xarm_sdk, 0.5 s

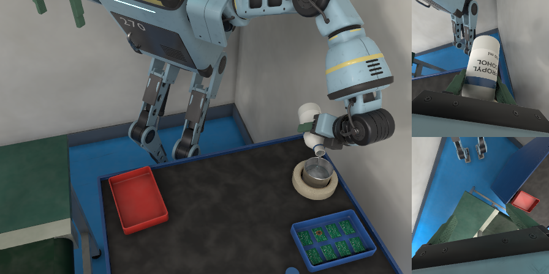R 432 14 1227, 0 0 -100, 0 100 0, 110. L 234 614 960, -37 -58 -73, -43 80 -42, 59. Camera 979 713 1699, -59 -33 -74, -49 87 0
right.set_servo_cartesian([431.9, 13.6, 1227.3, 180.0, 0.0, 180.0])
right.set_gripper_position(850)
left.set_servo_cartesian([233.6, 613.7, 960.1, -150.1, -33.1, -168.9])
left.set_gripper_position(458)

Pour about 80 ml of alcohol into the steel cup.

right.set_servo_cartesian([431.9, 13.5, 1227.2, 180.0, 0.0, 180.0])
left.set_servo_cartesian([233.3, 613.9, 963.3, -148.9, -35.2, -169.6])
left.set_gripper_position(357)
